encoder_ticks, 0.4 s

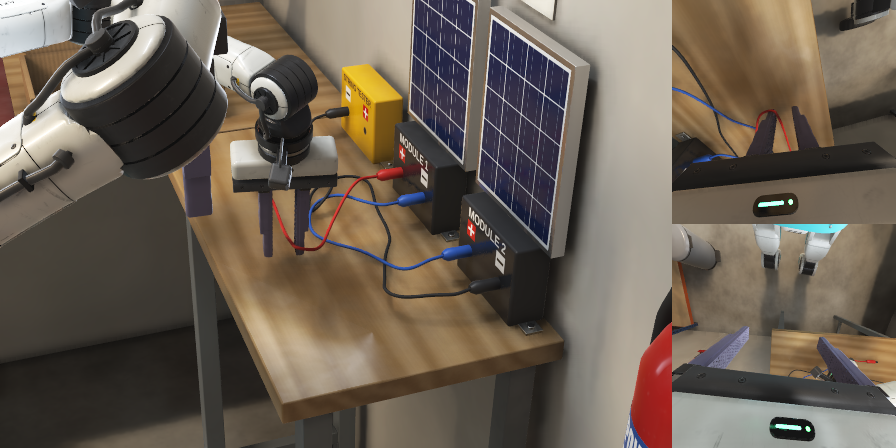R joints 121 12 -87 91 -60 98 -98, 373 3 285, 0 0 -100, 0 100 0, 128. L joints 88 34 -97 87 -101 92 -45, 522 237 34, 3 24 -97, -99 14 0, 30. Torso joints 362. Camera 260 -918 767, 24 83 -51, 96 -27 1
3420,2187,1053,3088,1369,3159,932,128,3052,2440,948,3036,901,3096,1533,30,362

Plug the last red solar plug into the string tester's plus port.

3420,2187,1053,3087,1369,3160,932,128,3109,2473,960,3031,923,3168,1509,30,362
